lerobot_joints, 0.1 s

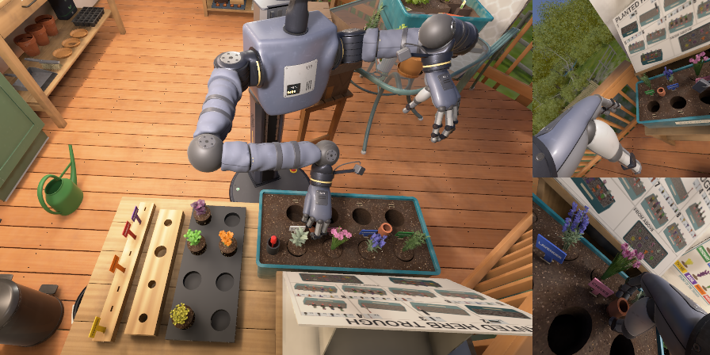R joints 90 34 -97 110 46 -98 101, 559 -157 959, 7 -13 -99, 89 -44 12, 37, tips 15 20 124, 24 72 125, 7 73 126, -10 43 59, -22 40 54. L joints 112 48 -75 115 82 -98 66, 485 170 1191, 0 0 -100, -100 0 0, 96, tips 15 12 123, 21 -106 124, 4 -106 125, -13 -107 122, -28 -104 102. Torso joints 678. Base. Camera 805 -456 1699, -51 26 -82, 41 91 4
{"right_j1.pos": 90.1, "right_j2.pos": 34.0, "right_j3.pos": -96.8, "right_j4.pos": 110.5, "right_j5.pos": 45.9, "right_j6.pos": -98.2, "right_j7.pos": 100.5, "right_grip.pos": 39, "right_thumb_x.pos": 15.4, "right_thumb_y.pos": 20.2, "right_thumb_z.pos": 124.3, "right_index_x.pos": 23.9, "right_index_y.pos": 72.4, "right_index_z.pos": 125.4, "right_middle_x.pos": 6.7, "right_middle_y.pos": 72.6, "right_middle_z.pos": 125.5, "right_ring_x.pos": -10.2, "right_ring_y.pos": 42.6, "right_ring_z.pos": 59.3, "right_little_x.pos": -22.1, "right_little_y.pos": 40.5, "right_little_z.pos": 53.6, "left_j1.pos": 111.5, "left_j2.pos": 47.9, "left_j3.pos": -75.0, "left_j4.pos": 115.5, "left_j5.pos": 82.2, "left_j6.pos": -97.5, "left_j7.pos": 65.7, "left_grip.pos": 100, "left_thumb_x.pos": 15.1, "left_thumb_y.pos": 12.0, "left_thumb_z.pos": 123.1, "left_index_x.pos": 21.1, "left_index_y.pos": -105.7, "left_index_z.pos": 124.2, "left_middle_x.pos": 4.0, "left_middle_y.pos": -106.2, "left_middle_z.pos": 125.3, "left_ring_x.pos": -12.5, "left_ring_y.pos": -106.9, "left_ring_z.pos": 121.5, "left_little_x.pos": -28.1, "left_little_y.pos": -104.4, "left_little_z.pos": 102.2, "t1.pos": 677.9, "forward.pos": 0.0, "left.pos": 0.0, "turn_left.pos": 0.0}

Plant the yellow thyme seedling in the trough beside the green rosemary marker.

{"right_j1.pos": 90.8, "right_j2.pos": 34.1, "right_j3.pos": -96.1, "right_j4.pos": 110.7, "right_j5.pos": 46.7, "right_j6.pos": -98.8, "right_j7.pos": 99.9, "right_grip.pos": 39, "right_thumb_x.pos": 15.5, "right_thumb_y.pos": 20.7, "right_thumb_z.pos": 124.4, "right_index_x.pos": 23.9, "right_index_y.pos": 72.7, "right_index_z.pos": 125.4, "right_middle_x.pos": 6.7, "right_middle_y.pos": 72.8, "right_middle_z.pos": 125.5, "right_ring_x.pos": -10.2, "right_ring_y.pos": 39.7, "right_ring_z.pos": 63.3, "right_little_x.pos": -21.1, "right_little_y.pos": 40.5, "right_little_z.pos": 56.6, "left_j1.pos": 111.5, "left_j2.pos": 47.9, "left_j3.pos": -74.9, "left_j4.pos": 115.5, "left_j5.pos": 82.2, "left_j6.pos": -97.5, "left_j7.pos": 65.7, "left_grip.pos": 100, "left_thumb_x.pos": 15.1, "left_thumb_y.pos": 12.0, "left_thumb_z.pos": 123.1, "left_index_x.pos": 21.1, "left_index_y.pos": -105.7, "left_index_z.pos": 124.2, "left_middle_x.pos": 4.0, "left_middle_y.pos": -106.2, "left_middle_z.pos": 125.3, "left_ring_x.pos": -12.5, "left_ring_y.pos": -106.9, "left_ring_z.pos": 121.5, "left_little_x.pos": -28.1, "left_little_y.pos": -104.4, "left_little_z.pos": 102.2, "t1.pos": 677.9, "forward.pos": 0.0, "left.pos": 0.0, "turn_left.pos": 0.0}
